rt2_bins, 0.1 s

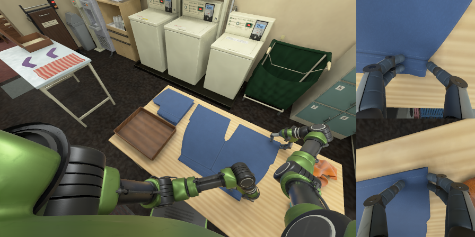R 611 -535 819, 0 0 -100, -46 -89 0, 45, tips 0 -31 145, 12 31 146, -12 31 146. L 257 -282 819, 0 0 -100, -40 -92 0, 45, tips 0 31 146, 12 -30 147, -12 -30 147. Base. Head 14 54. Camera 114 5 1604, 56 15 -82, 25 -97 -1

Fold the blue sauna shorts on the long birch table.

0 128 128 128 128 128 128 162 128 128 128 128 128 128 128 128 128 128 127 128 128 128 128 163 128 128 128 128 128 128 128 128 128 128 128 128 128 128
